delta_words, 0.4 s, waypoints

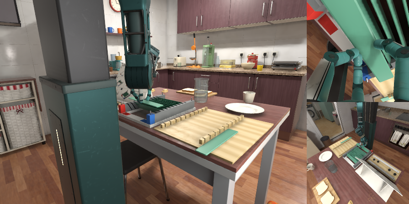R -71 221 860, 3 100 5, 94 -1 -34, 21, tips 0 -7 152, 37 22 153, -6 4 152. Base. Camera 322, -1 26 97, 100 2 0

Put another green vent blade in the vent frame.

R left 4 down 14 away 2 ccw 1 close 15t500505498i489494498m507496497 B500500500
